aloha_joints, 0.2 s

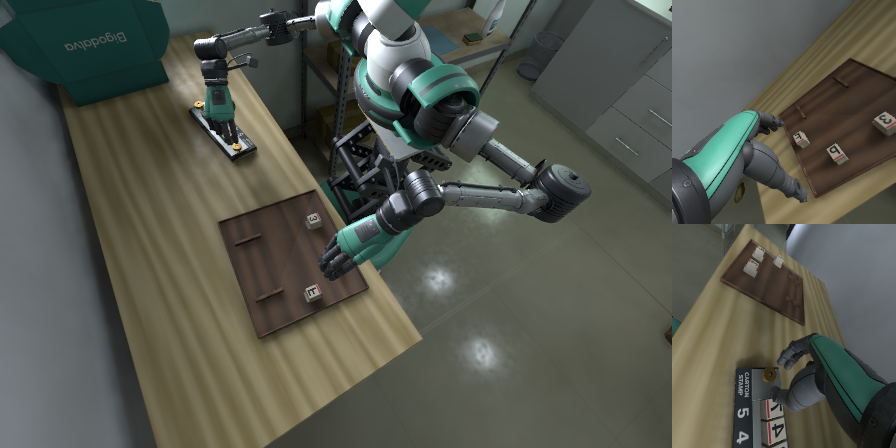R joints 67 45 -49 103 87 -75 -30, 515 -97 82, 0 1 -100, 23 97 1, 34, tips 15 22 124, 24 71 125, 7 71 125, -10 40 66, -21 39 59. L joints 108 118 -79 133 89 -67 17, 383 416 175, 0 -1 -100, -100 1 0, 96, tips 15 12 123, 21 -106 124, 4 -106 125, -13 -107 122, -28 -104 102. Torso joints 170. Base. Camera 573 638 786, -27 -42 -86, -91 40 9
[1.877, 2.052, -1.384, 2.320, 1.549, -1.164, 0.292, 1.00, 0.015, 0.012, 0.123, 0.021, -0.106, 0.124, 0.004, -0.106, 0.125, -0.013, -0.107, 0.122, -0.028, -0.104, 0.102, 1.177, 0.783, -0.863, 1.798, 1.523, -1.317, -0.520, 0.35, 0.015, 0.022, 0.124, 0.024, 0.071, 0.125, 0.007, 0.071, 0.125, -0.010, 0.040, 0.066, -0.021, 0.039, 0.059, 0.170, 0.000, 0.000, 0.000]

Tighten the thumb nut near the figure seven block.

[1.877, 2.052, -1.385, 2.320, 1.549, -1.163, 0.292, 1.00, 0.015, 0.012, 0.123, 0.021, -0.106, 0.124, 0.004, -0.106, 0.125, -0.013, -0.107, 0.122, -0.028, -0.104, 0.102, 1.159, 0.766, -0.878, 1.803, 1.499, -1.295, -0.516, 0.35, 0.014, 0.023, 0.124, 0.024, 0.071, 0.125, 0.007, 0.071, 0.125, -0.010, 0.040, 0.066, -0.021, 0.040, 0.059, 0.170, 0.000, 0.000, 0.000]
